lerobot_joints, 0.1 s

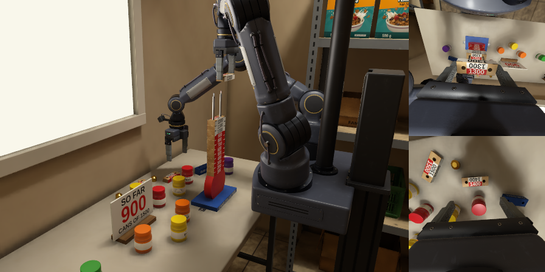R joints -14 64 -2 70 -23 53 30, 577 -66 123, 0 0 -100, -4 -100 0, 107. L joints -27 20 29 85 -20 95 -122, 331 1 487, 0 0 -100, -1 100 0, 89. Torso joints 577. Base. Camera -145 1068 626, 44 -85 -30, -88 -47 1
{"right_j1.pos": -14.0, "right_j2.pos": 63.7, "right_j3.pos": -1.6, "right_j4.pos": 69.9, "right_j5.pos": -22.7, "right_j6.pos": 53.2, "right_j7.pos": 30.0, "right_grip.pos": 97, "left_j1.pos": -27.2, "left_j2.pos": 19.5, "left_j3.pos": 28.8, "left_j4.pos": 85.1, "left_j5.pos": -20.5, "left_j6.pos": 94.7, "left_j7.pos": -122.2, "left_grip.pos": 81, "t1.pos": 576.9, "forward.pos": 0.0, "left.pos": 0.0, "turn_left.pos": 0.0}

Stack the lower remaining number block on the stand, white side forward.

{"right_j1.pos": -13.9, "right_j2.pos": 64.0, "right_j3.pos": -1.6, "right_j4.pos": 69.4, "right_j5.pos": -22.6, "right_j6.pos": 53.4, "right_j7.pos": 29.9, "right_grip.pos": 97, "left_j1.pos": -27.0, "left_j2.pos": 19.8, "left_j3.pos": 28.7, "left_j4.pos": 84.8, "left_j5.pos": -20.6, "left_j6.pos": 94.6, "left_j7.pos": -122.4, "left_grip.pos": 76, "t1.pos": 576.9, "forward.pos": 17.0, "left.pos": 0.0, "turn_left.pos": 0.0}
